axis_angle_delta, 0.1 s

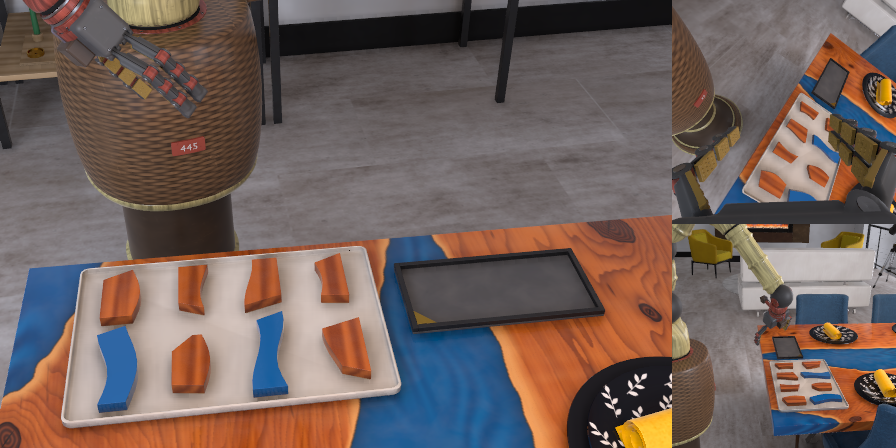R 438 -61 1066, 7 60 -79, 90 31 31, 132. Base. Camera 1505 -245 1678, -73 30 -62, 37 93 1

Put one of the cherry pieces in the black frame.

position: 0.7 -1.7 0.3; rotation: -0.78 -0.25 0.58 9.5; gripper: 11.6
base: 0.0 0.0 0.0
